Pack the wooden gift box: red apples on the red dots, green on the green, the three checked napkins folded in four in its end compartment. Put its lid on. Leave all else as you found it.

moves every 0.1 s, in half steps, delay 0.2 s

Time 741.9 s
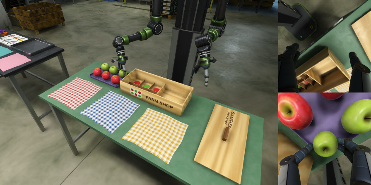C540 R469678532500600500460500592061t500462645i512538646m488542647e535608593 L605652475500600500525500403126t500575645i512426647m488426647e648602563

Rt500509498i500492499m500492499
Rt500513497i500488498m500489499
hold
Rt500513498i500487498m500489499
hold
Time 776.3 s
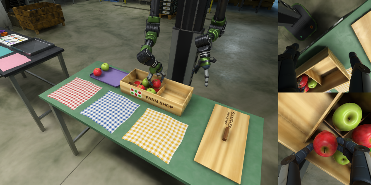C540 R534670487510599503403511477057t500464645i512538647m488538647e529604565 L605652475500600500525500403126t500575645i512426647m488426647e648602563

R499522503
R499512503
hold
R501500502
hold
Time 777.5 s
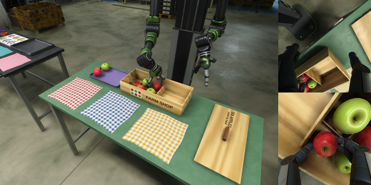C540 R534676487510599502403510477060t500462645i512539647m488540647e529604564 L605652475500600500525500403126t500575645i512426647m488426647e648602563

Rm500503500
Rt500496500i500501500m500501500
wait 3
R501492502
R501482502
R501464502
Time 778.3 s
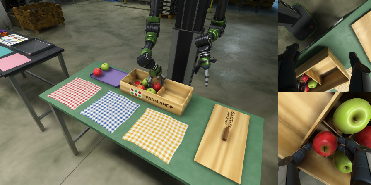C540 R534676487510599502403510477069t500456645i512542647m488543647e529604564 L605652475500600500525500403126t500575645i512426647m488426647e648602563

R499444503500502500500
R498422501500510500500
R493410499501514502500i500501500
R471420484493506504500
R443442469484494508500t500499500m500501500
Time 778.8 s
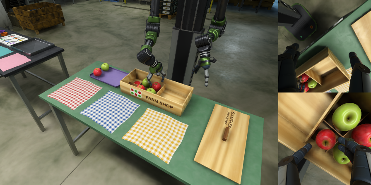C540 R534669487510599502403510478069t500456645i512542647m488543647e529604566 L605652475500600500525500403126t500575645i512426647m488426647e648602563

R422468455477480512500
R415486450474472516500t500499500i500501500
R412496449474468519500t500499500
R413500451473466521500t500499500i500501500m500501500
R410500455475466520500t500499500
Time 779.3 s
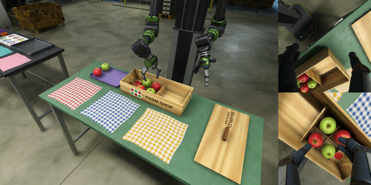C540 R522656479504599491404501472070t500456645i512543647m488543647e526603563 L605652475500600500525500403126t500575645i512426647m488426647e648602563

R410500459477466521500t500499500i500501500m500501500
R407500465483464523500t500499500m500501500
R406500473485462524500t500499500i500502500m500501500
R407500482490460523500t500499500m500501500
R407500491494460523500t500499500m500501500
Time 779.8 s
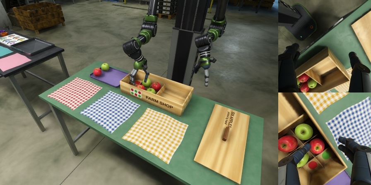C540 R502656469494596473416481450072t500455645i512544647m488544647e521600556 L605652475500600500525500403126t500575645i512426647m488426647e648602564

R409500499499460523500t500499500m500501500
R408498506503460523500t500499500m500501500
R409498512505460522500m500501500
R410498514507460521500t500499500i500501500m500501500
R413500519509460520500m500501500
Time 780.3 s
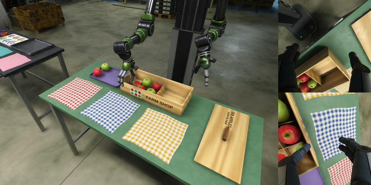C540 R481656466487593466439466428075t500453645i512545647m488545647e515596551 L605652475500600500525500403126t500575645i512426647m488426647e648602564

R414500521510460519500t500499500m500501500
R419500527512460519500i500501500
R421500530514460518500t500499500m500501500
R427502537515458515500
R429502542515458512500t500499500i500501500m500501500
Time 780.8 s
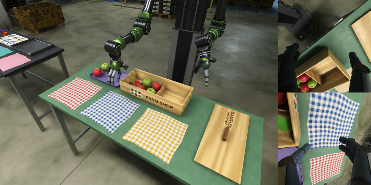C540 R461656470484593468469464412076t500453645i512546647m488546647e508592547 L605652475500600500525500403126t500575645i512426647m488426647e648602564

R436502545517458511500
R443502546518462509500
R464500535514474504500
R481498519
hold
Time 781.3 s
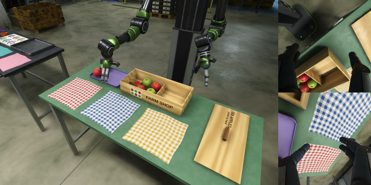C540 R446657479485595474502474403078t500452645i512547647m488547647e503590547 L605652475500600500525500403126t500575645i512426647m488426647e648602564

R501498502501500502500
hold
hold
R484500522507486501500i500501500m500501500
R468502542513472500500t500499500
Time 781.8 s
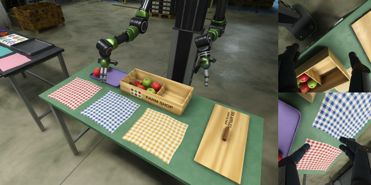C540 R443657481486596476508477403078t500452645i512547647m488547647e502590547 L605652475500600500525500403126t500575645i512426647m488426647e648602564

R456504557518462500500m500501500
R453504561518460500500t500499500i500501500m500501500
R454504563520460499500
R456504562520460499500t500499500m500501500
R458504563519458497500
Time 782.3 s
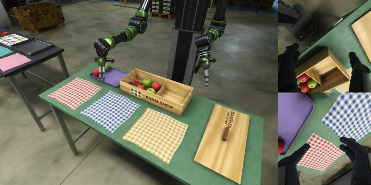C540 R437658489490598483526486405079t500451646i512548647m488548647e500590549 L605652475500600500525500403126t500575645i512426647m488426647e648602564

R462504561519458497500
R464502560519458497500
R467502558518460495500t500499500i500501500m500501500
R471504556520460494500
R473504555519460492500i500502500m500501500
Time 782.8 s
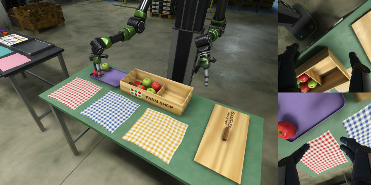C540 R428659502496600494552497415081t500450646i512548647m488548647e498591554 L605652475500600500525500403126t500575645i512426647m488426647e648602564

R476504553519460492500m500501500
R479502554516460492500
R482502552516458492500
R482502552518458491500t500499500m500501500
R484502551517460489500
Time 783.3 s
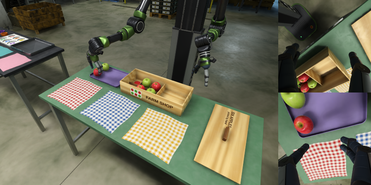C540 R421661515502600509578504437083t500450646i512550647m488549647e497593558 L604652475501600500525500403126t500575645i512426647m488426647e648602564

R484504551516460487500t500499500i500501500m500501500
R483504550515460485500
R483504550515460485500
R485512549515462485500
R488524545513466486500
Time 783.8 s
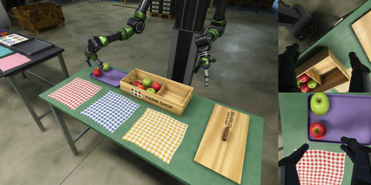C540 R418662527507597522594502465084t500449646i512550647m488550647e497595562 L604652475500600500525500403126t500575645i512426647m488426647e648602564

R493542533511476490500
R495554521505486493500
R500560509
R500556504
R504546503
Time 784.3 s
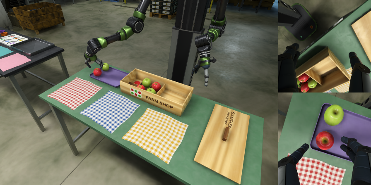C540 R415668535510594533599494487084t500449646i512550647m488550647e495594564 L604652475500600500525500403126t500575645i512426647m488426647e648602564

R504532503
R503516501
hold
hold
Rt500504500i500497500m500497500
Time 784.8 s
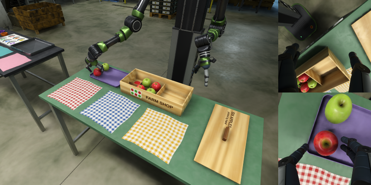C540 R415678536510594533599494487084t500449646i512550647m488550647e492592562 L604652475501600500525500403126t500575645i512426647m488426647e648602564

Rt500505500i500496500m500496500
Rt500505500m500496500
Rt500505500i500496500m500496500
Rt500505500i500496500m500496500
Rt500505500i500496500m500496500
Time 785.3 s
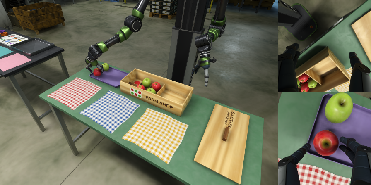C540 R415678536510594533599494488076t500454646i512547647m488546647e492592562 L604652475501600500525500403126t500575645i512426647m488426647e648602564

Rt500505500i500495500m500495500
Rt500505500i500495500m500495500
Rt500505500i500495500m500495500
Rt500505500i500495500m500495500
Rt500505500i500501500m500495500
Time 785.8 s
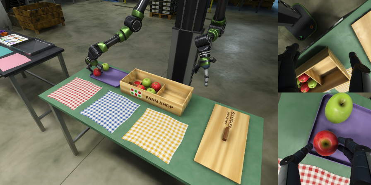C540 R415678536510594533599494487062t500461646i512541647m488540647e492592562 L604652475501600500525500403126t500575645i512426647m488426647e648602564

Rt500501500i500499500m500499500
Rt500505499i500495499m500496499
Rt500510498i500490499m500492499
Rt500514497i500488498m500489498
hold
Rt500514497i500488498m500489498
Ri500488499
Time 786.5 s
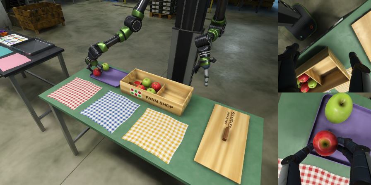C540 R415678536510594533599494487055t500465645i512539646m488537647e492592562 L604652475501600500525500403126t500575645i512426647m488426647e648602564

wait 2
R501490502
R501480502
R503462501
R503446501
R503424501
R504408500
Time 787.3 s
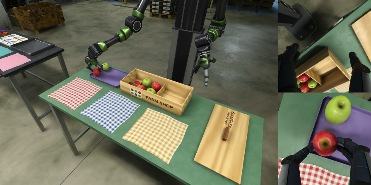C540 R415676536510594533599494488055t500465645i512538647m488537646e493593563 L604652475501600500525500403126t500575645i512426647m488426647e648602564

R512400498500498500500
R528402492500494500500
R554420483500490500500
R583444472500486500500
R607470466500482500500
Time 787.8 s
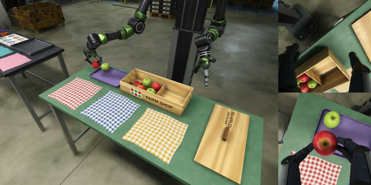C540 R416657535509594532599494489055t500465645i512538647m488537646e498597566 L604652475501600500525500403126t500575645i512426647m488426647e648602564

R616486463500480500500
R620494461500478500500
R620498461499478498500
R620500461499480498500
R618500462499480498500
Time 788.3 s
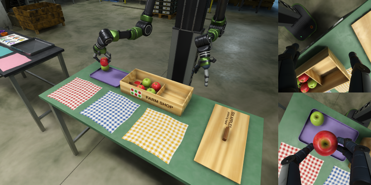C540 R437650528504594533600495502055t500465645i512538647m488537646e513603571 L605652475501600500525500403126t500575645i512426647m488426647e648602564

R618498462500480500500
R618498462502480499500
R620498461502480499500
R620498461501480497500
R618500462499478498500
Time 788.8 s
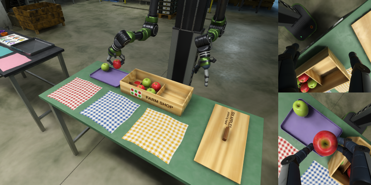C540 R463650519499594533598495518055t500465645i512538647m488537646e525607577 L605652475501600500525500403126t500575645i512426647m488426647e648602563

R615500462499478498500
R611512466502480499500
R599526468502484499500
R570552479502488499500
R539570488
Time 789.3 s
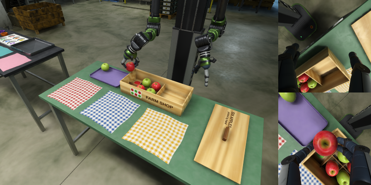C540 R489650510493594533594495534055t500465645i512538647m488537646e531607580 L605652475501600500525500403126t500575645i512426647m488426647e648602563

R516576496499498498500
R504572500
R501562502
R499550503
R501542502
